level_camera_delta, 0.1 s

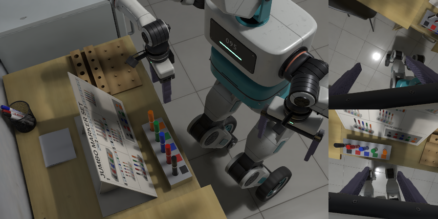R -77 1140 822, 0 100 0, -41 0 91, 80. L 270 1092 584, 0 100 0, -84 0 54, 128. Base. Camera 1398, -5 84 55, 100 6 0

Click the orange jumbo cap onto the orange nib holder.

R503496501501500499540 L500500500 B500500500
